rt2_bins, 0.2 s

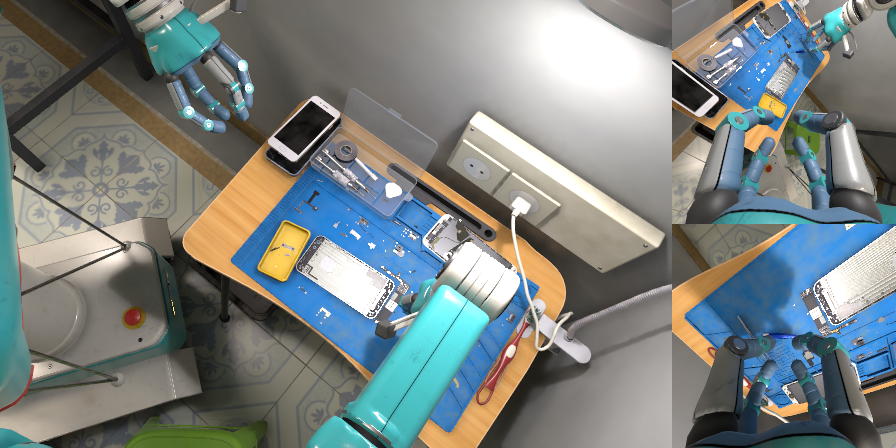R 674 -262 82, 0 0 -100, 66 75 0, 29, tips 0 -21 123, 21 0 123, 0 21 124, -21 0 124. L 475 41 263, 35 -57 -75, 44 -60 67, 34, tips 0 23 123, 23 0 123, 0 -24 123, -24 0 124. Base. Camera 474 -329 785, 15 33 -93, 95 -30 5

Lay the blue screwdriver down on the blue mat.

0 120 121 146 128 128 128 197 128 129 127 128 128 128 128 128 128 128 128 128 128 128 128 128 128 128 187 128 128 128 128 128 128 128 128 128 128 128 128 128 128 128
